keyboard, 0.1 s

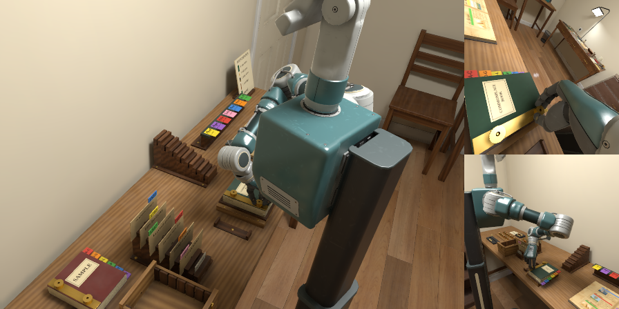R 167 878 932, 0 100 1, 97 -1 25, 13, tips 15 33 124, 24 59 125, 6 62 125, -10 40 59, -21 39 54. Base. Camera 955, 6 60 80, 100 -9 0

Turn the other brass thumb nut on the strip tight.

> e10 x13 thumb 0 2 -1 index 0 -1 0 middle 0 -1 0 ring 0 1 -1 little 0 1 -1
